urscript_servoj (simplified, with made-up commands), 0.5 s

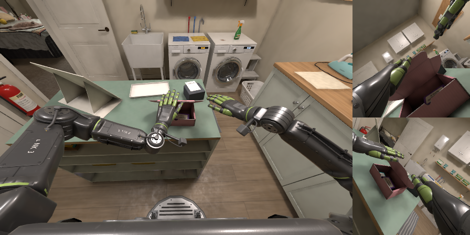R joints 23 64 -25 130 50 -50 24, 460 -207 999, 31 18 -93, 82 45 36, 29, tips 55 104 75, 27 143 97, 5 153 102, -17 144 97, -40 123 85. L joints 78 27 -114 116 -23 -80 110, 518 6 972, 72 -19 -67, -64 17 -75, 30, tips 56 -104 75, 27 -144 97, 4 -153 102, -18 -145 97, -40 -124 84. Torso joints 445. Base. Head -1 49. Camera 100 -3 1411, 66 -1 -75, -1 -100 0
right: servoj([0.4042, 1.1089, -0.4408, 2.2613, 0.8776, -0.8807, 0.4246])
right: rq_move(177)
right: set_thumb([0.055, 0.104, 0.075])
right: set_index([0.027, 0.143, 0.097])
right: set_middle([0.005, 0.153, 0.102])
right: set_ring([-0.017, 0.144, 0.097])
right: set_little([-0.040, 0.123, 0.085])
left: servoj([1.3627, 0.4789, -1.9882, 2.0326, -0.3994, -1.3892, 1.9207])
left: rq_move(175)
left: set_thumb([0.056, -0.104, 0.075])
left: set_index([0.027, -0.144, 0.097])
left: set_middle([0.004, -0.153, 0.102])
left: set_ring([-0.018, -0.145, 0.097])
left: set_little([-0.040, -0.124, 0.084])
set_torso([0.445])
set_base([0.000, 0.000, 0.0000])
set_head([-0.0142, 0.8513])

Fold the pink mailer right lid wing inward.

right: servoj([0.4318, 1.2061, -0.5400, 2.0858, 1.4291, -0.7310, -0.2253])
right: rq_move(176)
right: set_thumb([0.055, 0.104, 0.074])
right: set_middle([0.005, 0.153, 0.103])
right: set_little([-0.039, 0.123, 0.085])
left: servoj([1.3616, 0.4801, -1.9881, 2.0288, -0.3991, -1.3833, 1.9258])
left: set_thumb([0.055, -0.103, 0.074])
left: set_little([-0.040, -0.122, 0.085])
set_base([0.000, 0.000, -0.0001])
